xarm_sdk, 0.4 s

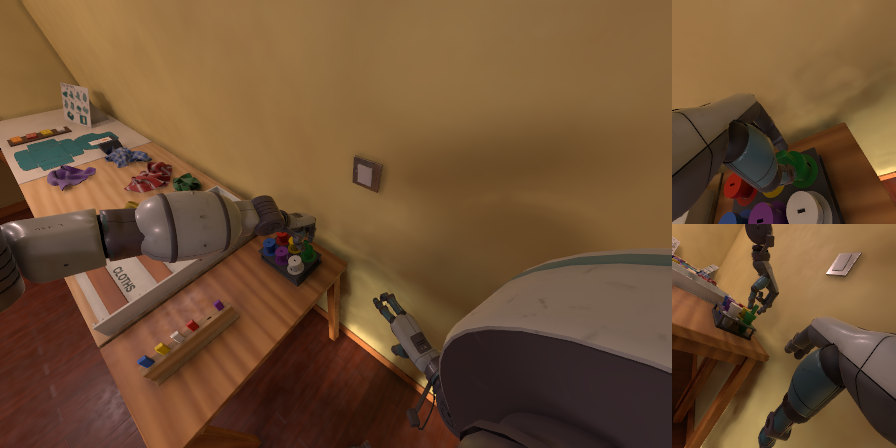R 279 -308 73, 57 -10 -82, 80 -14 58, 119, tips 21 -14 152, 30 130 154, 6 130 154. L 643 -226 126, 0 -2 -100, -50 87 -2, 11, tips 21 -36 153, 23 -81 155, 9 -55 89. Camera 134 -43 743, 61 -37 -70, -52 -85 0
right.set_servo_cartesian([278.6, -307.8, 72.8, 144.7, -0.2, 80.1])
right.set_gripper_position(850)
right.move_thumb(21.3, -13.6, 151.9)
right.move_index(29.9, 129.7, 153.6)
right.move_middle(5.8, 130.3, 154.5)
left.set_servo_cartesian([643.4, -226.5, 125.8, -178.8, -0.5, -150.3])
left.set_gripper_position(80)
left.move_thumb(21.4, -35.9, 153.3)
left.move_index(23.3, -80.5, 155.2)
left.move_middle(8.6, -54.5, 88.7)

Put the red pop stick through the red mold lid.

right.set_servo_cartesian([278.6, -307.7, 72.9, 144.7, -0.2, 80.1])
right.move_thumb(21.2, -13.5, 151.9)
right.move_index(30.0, 129.5, 153.6)
right.move_middle(5.7, 130.2, 154.5)
left.set_servo_cartesian([640.7, -213.1, 174.6, -178.7, -0.4, -147.3])
left.set_gripper_position(98)
left.move_thumb(21.5, -33.9, 153.3)
left.move_index(23.3, -82.5, 155.2)
left.move_middle(8.6, -54.2, 92.7)
